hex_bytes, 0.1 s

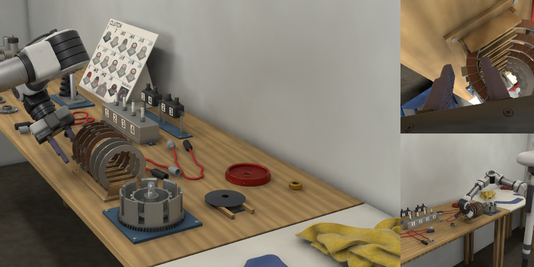R -331 592 1525, 59 71 -38, 78 -40 48, 36. Base. Camera 648, 0 33 94, 100 -1 0

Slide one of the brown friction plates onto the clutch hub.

802803809800800800E70800800800
